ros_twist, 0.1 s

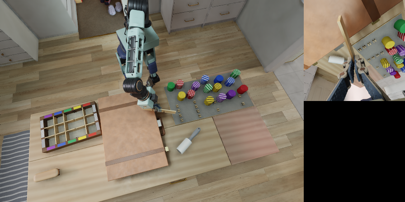R 619 -110 259, 24 35 -90, -82 57 0, 4. Base. Camera 872 -271 1116, -34 16 -93, 44 90 -1

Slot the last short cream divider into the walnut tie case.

twist: {linear: {x: -0.088, y: -0.218, z: 0.000}, angular: {x: 0.00, y: -0.02, z: -0.50}}
gripper: {position: 0.000}
cmd_vel: {linear: {x: 0.000, y: 0.000}, angular: {z: 0.00}}
